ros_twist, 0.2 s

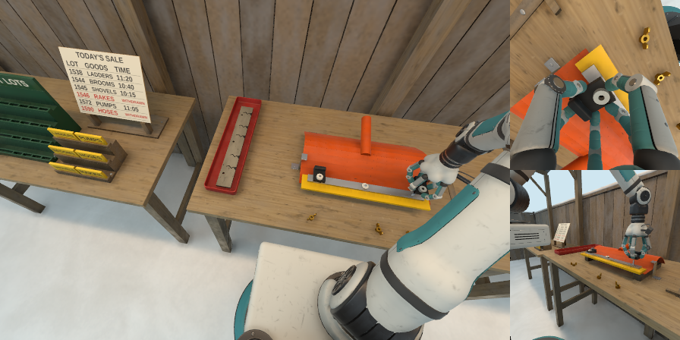R 500 -288 120, 0 -1 -100, -1 100 -1, 40, tips 0 -34 146, 36 -12 146, 15 20 146, -15 20 146, -35 -11 146. Base. Camera 11 199 833, 52 10 -85, 20 -98 0

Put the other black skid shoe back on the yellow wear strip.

twist: {linear: {x: 0.004, y: 0.003, z: -0.001}, angular: {x: 0.00, y: 0.00, z: 0.00}}
gripper: {position: 0.025}
thumb: {thumb_x: 0.000, thumb_y: 0.000, thumb_z: 0.000}
index: {index_x: 0.000, index_y: 0.000, index_z: 0.000}
middle: {middle_x: 0.000, middle_y: 0.000, middle_z: 0.000}
ring: {ring_x: 0.000, ring_y: 0.000, ring_z: 0.000}
little: {little_x: 0.000, little_y: 0.000, little_z: 0.000}
cmd_vel: {linear: {x: 0.000, y: 0.000}, angular: {z: 0.00}}
